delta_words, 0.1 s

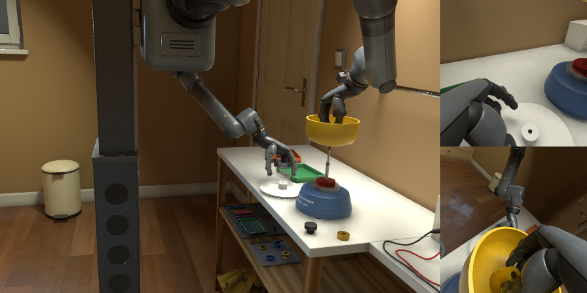R 330 228 1131, 0 100 0, -42 0 91, 22, tips 17 26 124, 25 63 125, 6 65 124, -14 42 56. L 226 429 1309, 6 84 -54, -97 -8 -22, 44, tips 17 -5 124, 27 -88 125, 6 -44 75, -13 -40 67. Base. Camera 1248, 1 25 97, 100 -3 0

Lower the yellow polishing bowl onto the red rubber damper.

R down 2 close 15t503525492i499489496m500484492r500500501 L right 0 open 1t500500500i500499500m500500500r500500500 B500500500
